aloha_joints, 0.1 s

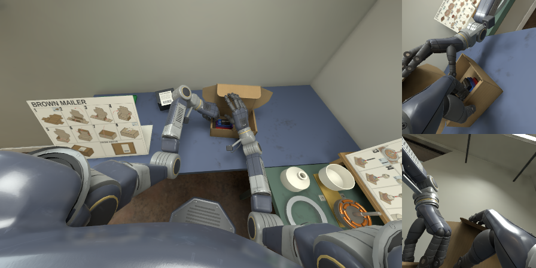R joints -19 11 14 69 138 -47 -136, 585 -16 943, 79 58 -19, 15 12 98, 96, tips 15 -12 123, 21 103 125, 4 107 125, -13 107 121, -28 102 104. L joints -11 37 14 66 37 -88 -93, 569 48 842, 26 -13 -95, 2 99 -14, 4, tips 15 -36 124, 20 -54 126, 4 -54 125, -12 -53 122, -29 -50 108. Torso joints 580. Base. Head 12 57. Camera 99 14 1428, 53 11 -84, 20 -98 0
[-0.184, 0.644, 0.236, 1.147, 0.647, -1.536, -1.626, 0.04, 0.015, -0.036, 0.124, 0.020, -0.054, 0.126, 0.004, -0.054, 0.125, -0.012, -0.053, 0.122, -0.029, -0.050, 0.108, -0.338, 0.196, 0.247, 1.211, 2.411, -0.814, -2.381, 1.00, 0.015, -0.012, 0.123, 0.021, 0.103, 0.125, 0.004, 0.107, 0.125, -0.013, 0.107, 0.121, -0.028, 0.102, 0.104, 0.580, 0.000, 0.000, 0.000, 0.202, 1.000]

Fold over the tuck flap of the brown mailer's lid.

[-0.184, 0.642, 0.237, 1.130, 0.647, -1.526, -1.632, 0.00, 0.017, -0.066, 0.110, 0.020, -0.033, 0.115, 0.004, -0.050, 0.123, -0.012, -0.049, 0.120, -0.027, -0.048, 0.108, -0.274, 0.182, 0.190, 1.315, 2.155, -0.658, -2.125, 1.00, 0.015, -0.012, 0.123, 0.021, 0.107, 0.124, 0.004, 0.106, 0.125, -0.013, 0.106, 0.122, -0.028, 0.104, 0.102, 0.579, 0.000, 0.000, 0.000, 0.203, 1.000]
